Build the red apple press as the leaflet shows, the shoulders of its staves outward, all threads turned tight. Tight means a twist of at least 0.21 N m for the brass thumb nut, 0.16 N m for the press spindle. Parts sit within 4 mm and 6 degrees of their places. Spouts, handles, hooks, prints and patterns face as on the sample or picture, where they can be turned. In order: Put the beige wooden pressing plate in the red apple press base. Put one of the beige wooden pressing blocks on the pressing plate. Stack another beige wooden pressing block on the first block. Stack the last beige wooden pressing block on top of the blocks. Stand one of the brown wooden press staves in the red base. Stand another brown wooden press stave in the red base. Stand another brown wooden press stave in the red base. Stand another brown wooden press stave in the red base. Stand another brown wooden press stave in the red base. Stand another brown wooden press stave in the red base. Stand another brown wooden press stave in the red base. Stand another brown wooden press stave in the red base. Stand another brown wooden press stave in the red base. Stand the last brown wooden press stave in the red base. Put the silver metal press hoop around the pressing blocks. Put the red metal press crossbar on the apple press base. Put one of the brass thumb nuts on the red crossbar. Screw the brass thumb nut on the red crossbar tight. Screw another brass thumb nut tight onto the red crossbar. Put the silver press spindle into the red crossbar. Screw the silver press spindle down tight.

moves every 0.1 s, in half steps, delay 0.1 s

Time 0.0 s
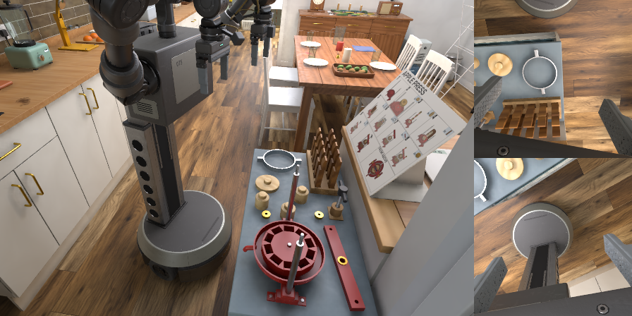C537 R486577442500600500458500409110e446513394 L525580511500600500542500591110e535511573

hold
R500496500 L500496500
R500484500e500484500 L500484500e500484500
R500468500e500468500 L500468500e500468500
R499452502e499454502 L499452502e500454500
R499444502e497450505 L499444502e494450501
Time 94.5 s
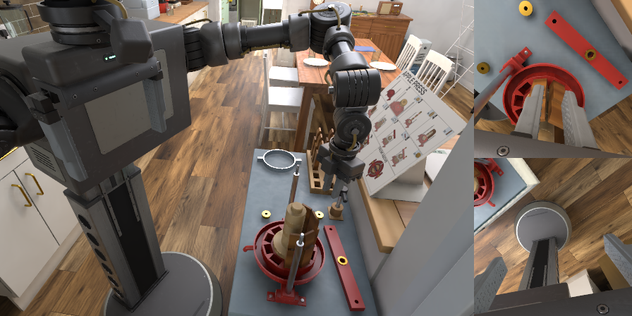C537 R467549319500600500447500416110e420485276 L568629387500600500547500411022e562537440

L526514639e495506632
L523516639
L526516636500496500500
L529518638500480500500
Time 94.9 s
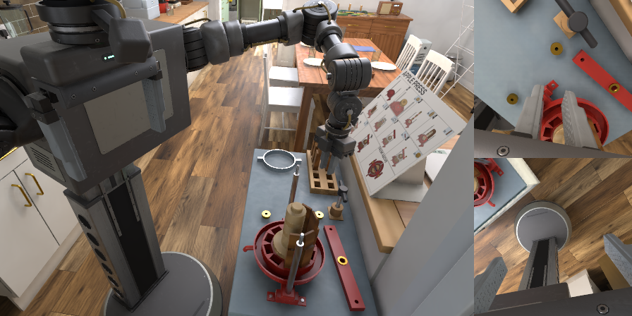C537 R467549319500600500446500416110e420485276 L573632415500600500547500412022e561538466

L530518637500462500500
L534518635502440501500
L536518636502422501500e457518594
L538518632500416500500
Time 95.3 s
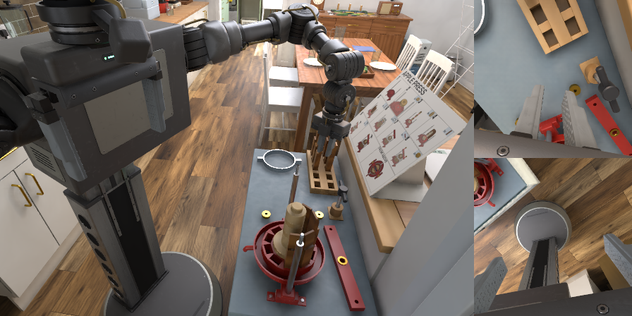C537 R466549319500600500446500416110e420485276 L579635442500600499571500430022e554543490

L539518628501418498500
L538520615501430498500
L532524599503446499500
L521528565502468501500
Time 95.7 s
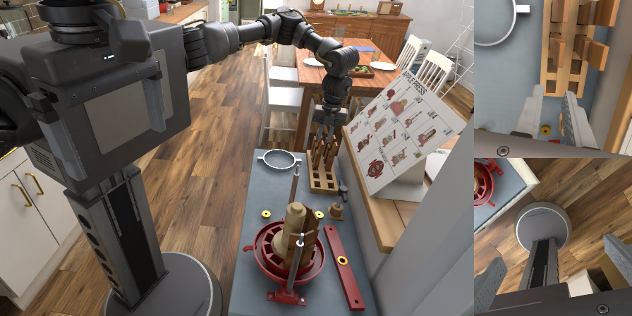C537 R466549319500600500446500416110e420486277 L586639467500600499597500475022e545548505

L511532534500486500500
L505522511501496498500
hold
hold
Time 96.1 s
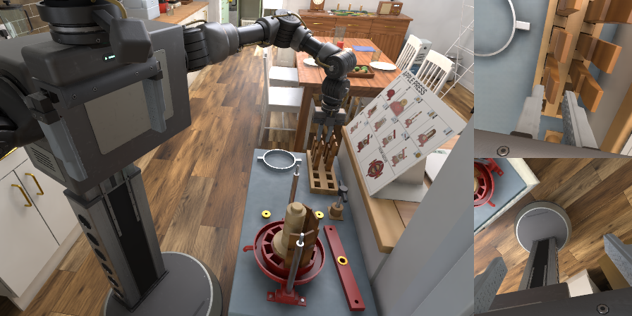C537 R467549319500600500446500416110e420486277 L588644474500600500599500486022e543551507

hold
hold
L500512500
L498524499
L497534501
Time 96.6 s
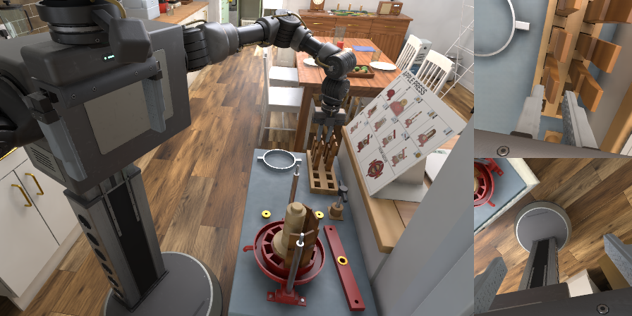C537 R466549319500600500446500416110e420485277 L588645474500600500599500486022e544551507

L498536499
L497532501
L498524499
hold
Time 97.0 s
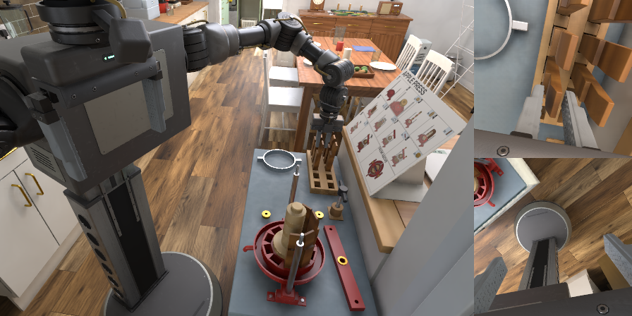C537 R467549319500600500446500416110e420485277 L587652474500600500599500485022e545553506

L500504500
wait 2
L498500499500500500478
hold
L500500500
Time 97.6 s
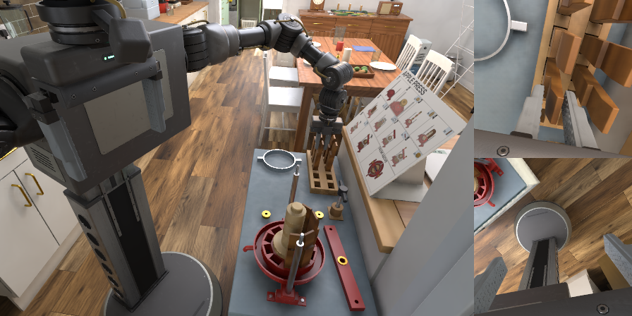C537 R467549319500600500446500416110e420485277 L587654473500600500599500485022e545554505

hold
hold
hold
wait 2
L500478500
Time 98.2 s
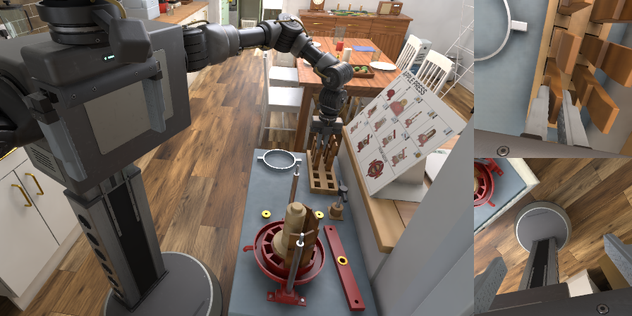C537 R467549319500600500446500416110e420485277 L587654473500600500599500485011e545554505

L498452499500502500500
L497422491499512502500
L492404476499528502500
L487404445500550500500
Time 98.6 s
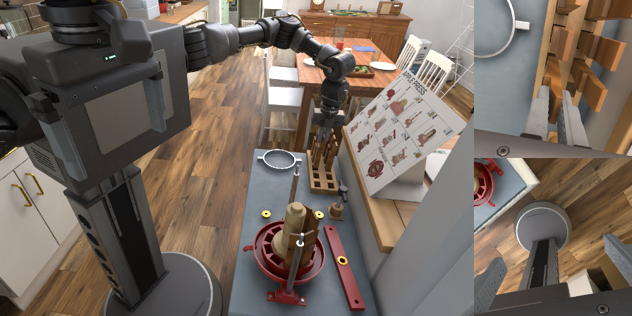C537 R467549319500600500446500416110e420485277 L587643472500600500598500480011e543551507

L480420416500570500500
L475442391500586500500e533454445
L472462382500596500500e538456434
L470480380500602500500e539462425
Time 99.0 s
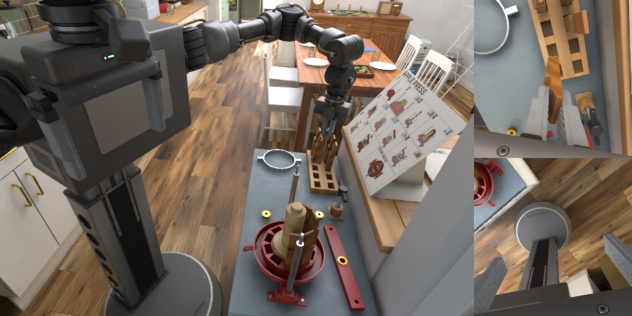C537 R466549319500600500446500416110e420485277 L583628455500600500577500436011e546544503

L470494385500606500500e538472419
L471502393500604500500
L474504395500604500500
L477506399499602502500
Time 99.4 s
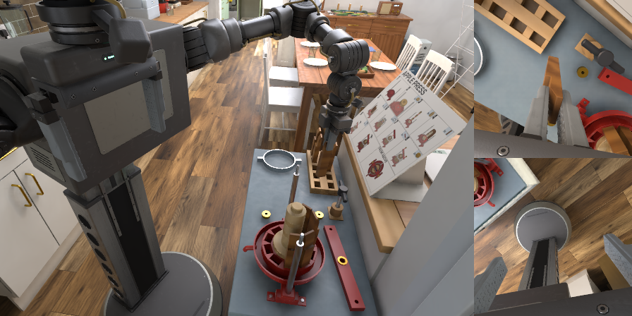C537 R466549319500600500446500416110e420485276 L578627433500600500515500401011e554538487

L481506397499602502500
L481504397500604500500e521486405
L482502396498604499500e515482399
L480502394498604499500e512492401
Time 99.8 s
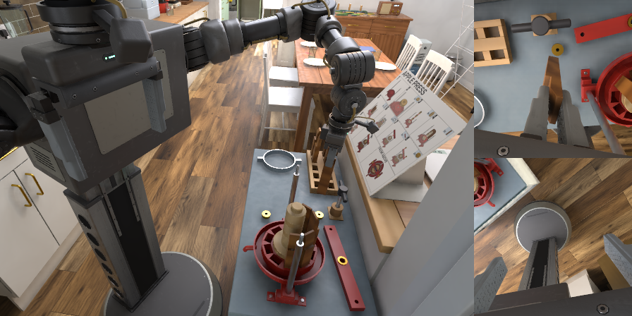C537 R467549319500600500446500416110e420485276 L574628413500600501447500415011e560536469

L480502392500602500500
L477502388500604500500
L477504385500602500500
L470508380498600499500
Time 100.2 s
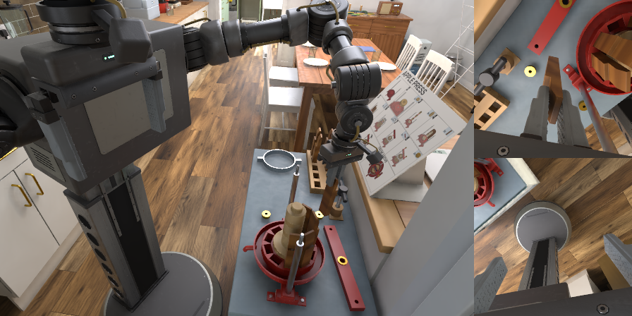C537 R467549319500600500446500416110e420485277 L570629391500600501404500471011e561534448

L464510379498594499500
L460512388498580499500
L462516411500560500500
L466518440500538500500
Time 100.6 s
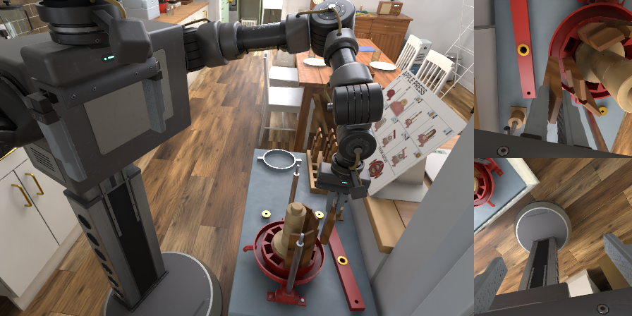C537 R466549319500600500446500416110e420485277 L564631368500600500405500530011e558534424

L472518464500524500500
L484512484e492498480
Le497498493
L500498500
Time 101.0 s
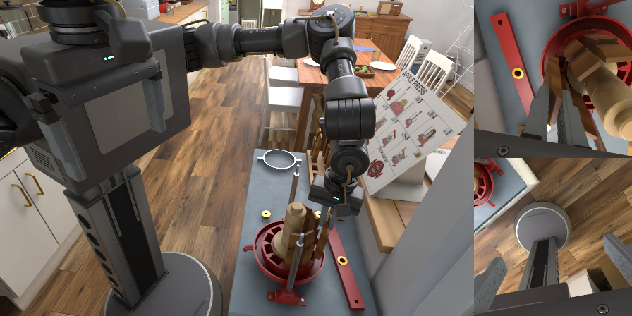C537 R467549319500600500446500416110e420485277 L559635361500600501410500544011e555536415

hold
hold
L497500501
L493500503
L489500505
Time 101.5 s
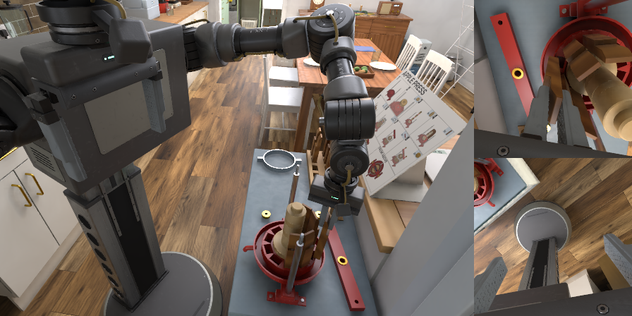C537 R467549319500600500446500416110e420485276 L559634361500600500410500544011e555535415

L488500507
L488500507
L488500507
L489500505
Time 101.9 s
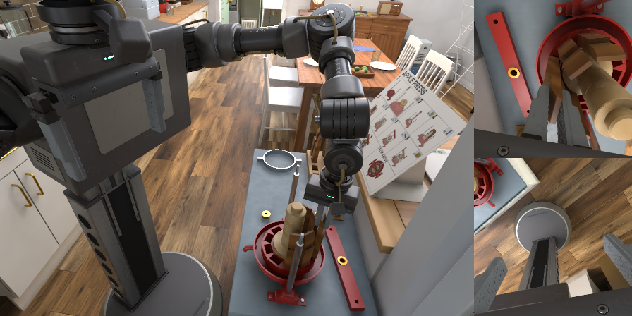C537 R466549319500600500446500416110e420485276 L556635362500600500410500544011e556535415

L488500504
L491504503
L496508502
L499512502
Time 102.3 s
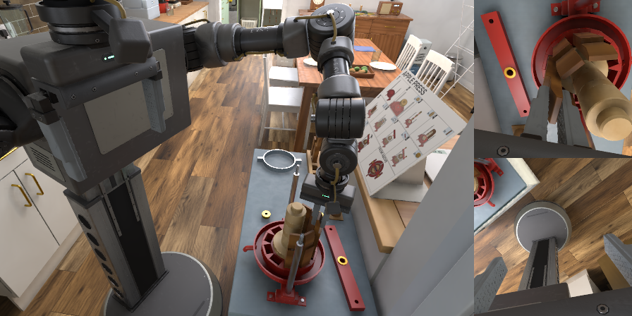C537 R466549319500600500446500416110e420485276 L555635362500600500410500544011e556535416

L500512500
L500512500
L500512500
L499512502
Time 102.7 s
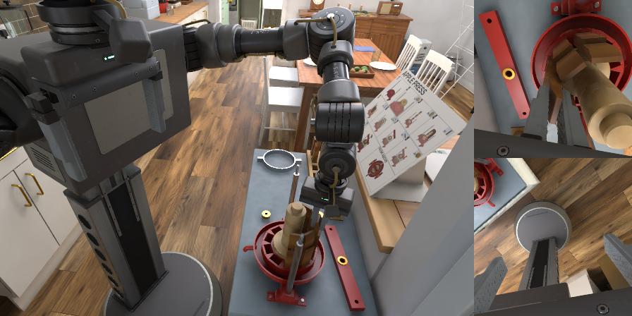C537 R467549319500600500446500416110e420485276 L555638363500600500410500544011e556537416

L500512500
L500512500500500500500
L500512500
L500512500
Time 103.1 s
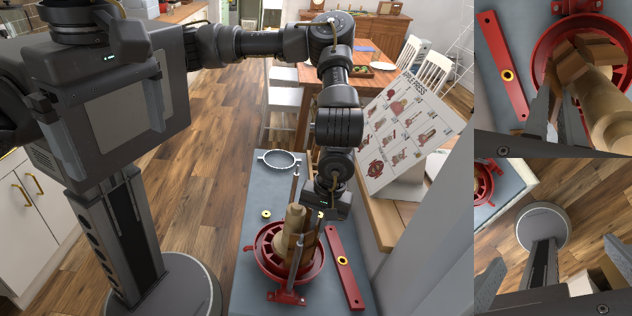C537 R467549319500600500446500416110e420485276 L555640363500600500410500544011e556539415

L498512499
L497512501
L499512502
L500512500
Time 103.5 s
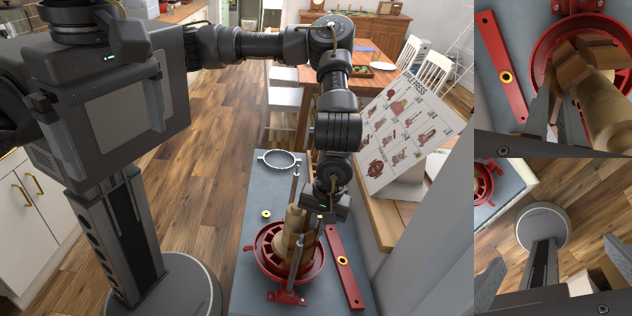C537 R467549319500600500446500416110e420485276 L555643362501600500410500544011e556541415

L500508500
L500504500
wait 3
L500504500500500500511
hold
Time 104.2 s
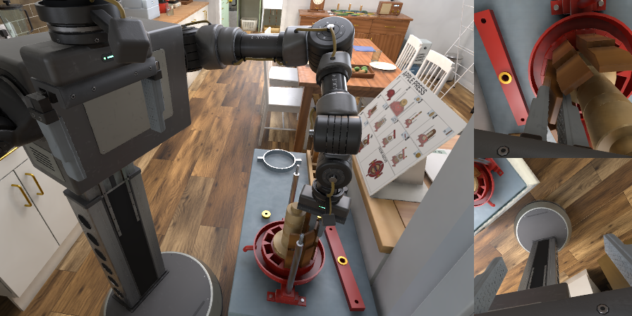C537 R466549319500600500446500416110e420485276 L555644363501600500410500544011e556542414

hold
hold
hold
L499498502
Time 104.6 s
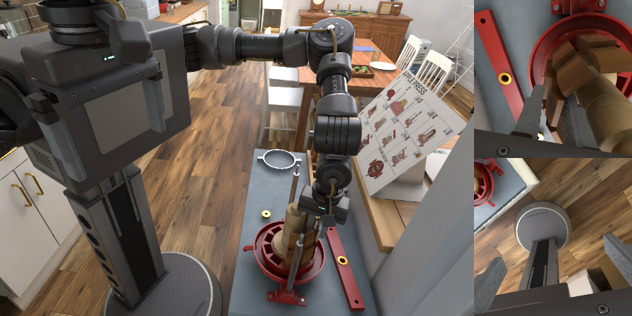C537 R467549319500600500446500416110e420485276 L555644362501600500410500544022e556542414

hold
hold
hold
hold
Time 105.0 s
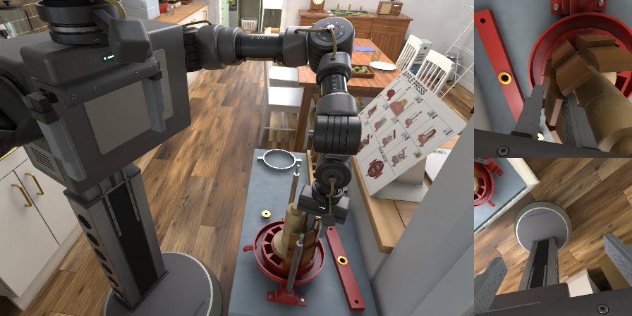C537 R466549319500600500446500416110e420485276 L554644363501600500410500544022e556542414

hold
L500500500
hold
L500496500
L500478500
L501456503499500502500
L505438513
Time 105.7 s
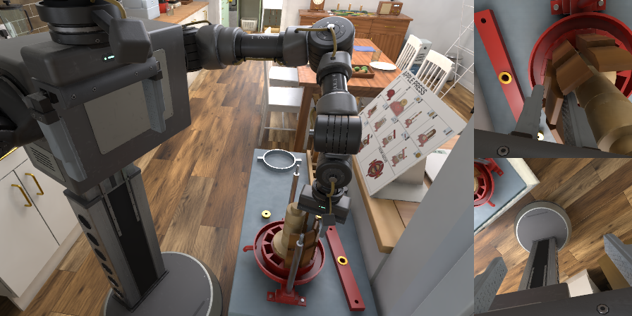C537 R467549319500600500446500416110e420485276 L555643363501600500410500544022e556541415

L511436530
L527444560
L542460591e516460591
L552482613
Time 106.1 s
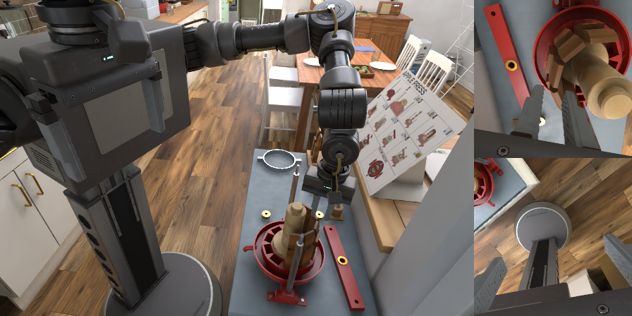C537 R466549319500600500446500416110e420485276 L557631368500600500410500544022e558533423

L555498622
L554510624500494500500
L554514624500490500500e510524620
L554516624500484500500e504532619
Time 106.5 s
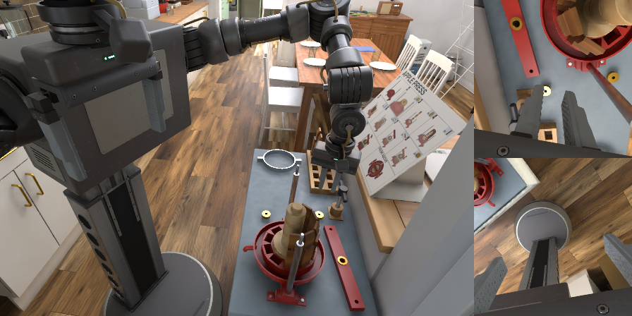C537 R467549319500600500446500416110e420485276 L567629391500600499410500543022e561530445

L554516624502480501500
L555516625503478499500
L554514624501478498500
L554514624501478498500e480530597
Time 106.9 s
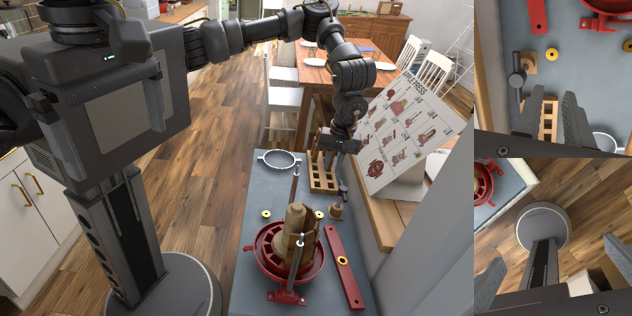C537 R467549319500600500446500416110e420485276 L577633416500600500405500531022e560536468

L554512624500480500500
L554514624500482500500
L554516624500486500500
L553518621501492498500
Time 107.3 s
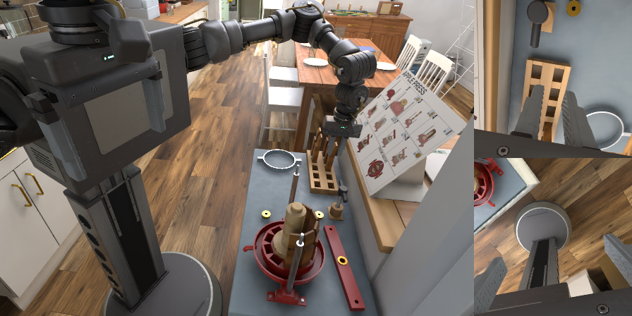C537 R466549319500600500446500416110e420485276 L588635441500600499402500518022e555541486

L551518617
L544520603e487524530
L537520584e492524519
L525526556
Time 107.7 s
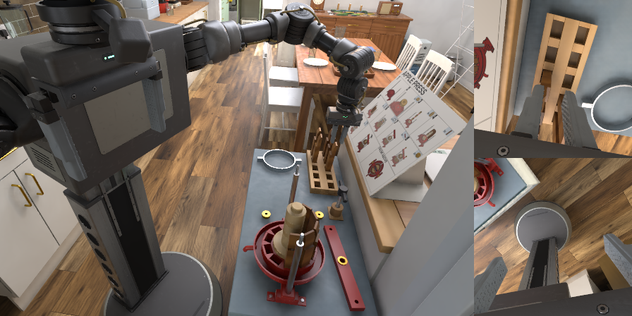C537 R466549319500600500446500416110e420485276 L597639464500600500401500514022e551545495

L512530528
L503522509
hold
hold
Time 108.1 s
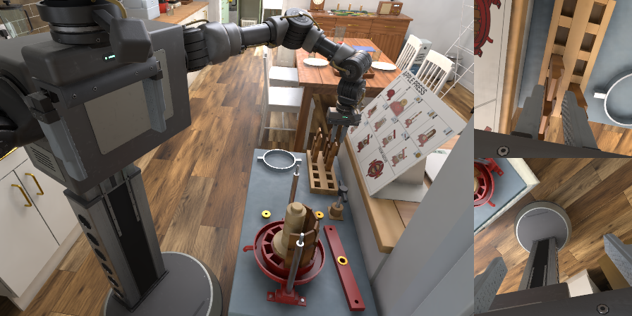C537 R467549319500600500446500416110e420486277 L601644472500600500401500515022e551549496

hold
hold
L498512499
L498524499
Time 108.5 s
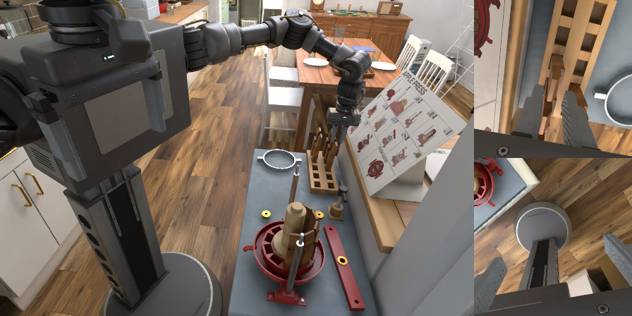C537 R466549319500600500446500416110e420485277 L601644472500600500401500514022e551549496

L498534499
L500536500
L497534501
L498526499
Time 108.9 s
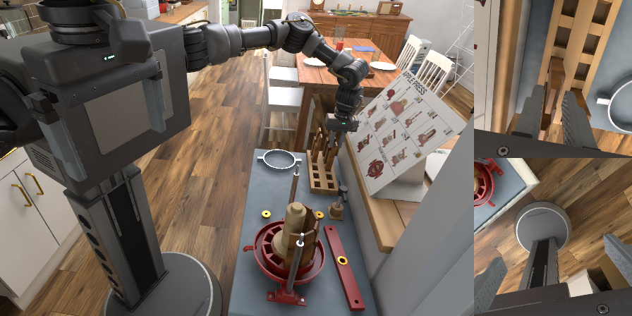C537 R467549319500600500446500416110e420485277 L600651472500600500401500514022e551551495

hold
L500504500
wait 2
L498500499500500500478
hold
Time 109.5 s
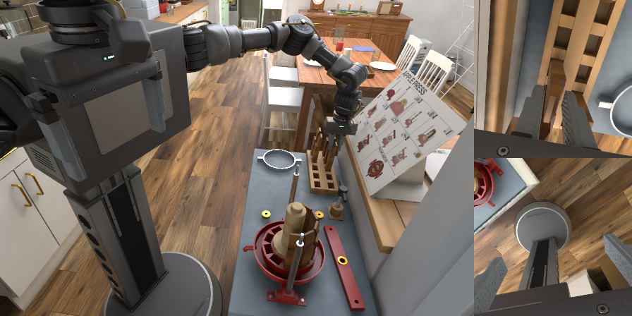C537 R466549319500600500446500416110e420485277 L600654472500600500401500515022e552553494

hold
L500498500
hold
hold
hold
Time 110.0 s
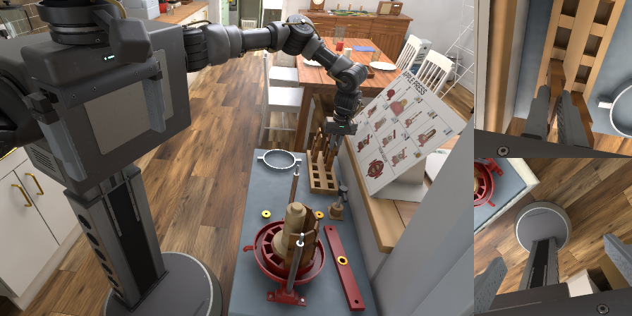C537 R467549319500600500446500416110e420485277 L600654472500600500401500514011e552553494

hold
L500478500
L498454499
L491430489
L477422477
